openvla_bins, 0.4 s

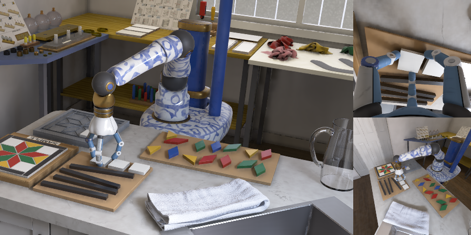R -239 129 1717, -7 93 36, 82 26 -51, 59, tips 0 -37 146, 33 18 147, -33 19 146. Base. Camera 789, 7 -93 -36

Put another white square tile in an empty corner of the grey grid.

126 109 125 128 128 128 78 128 128 128 128 128 128 128 128 128 128 128 128
